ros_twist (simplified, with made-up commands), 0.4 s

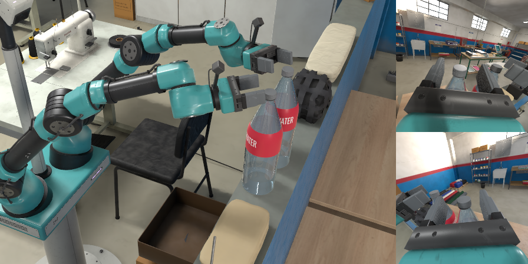R 841 -50 1499, 86 49 18, 49 -87 1, 68. L 856 116 1497, 86 -45 24, -47 -88 0, 68. Camera 1095 -1088 2185, -29 73 -62, 92 39 2

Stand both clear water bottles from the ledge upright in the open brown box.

right_twist: {linear: {x: 0.072, y: 0.043, z: -0.024}, angular: {x: -0.01, y: 0.01, z: -0.02}}
right_gripper: {position: 0.054}
left_twist: {linear: {x: 0.069, y: -0.035, z: -0.016}, angular: {x: -0.01, y: -0.02, z: 0.01}}
left_gripper: {position: 0.054}
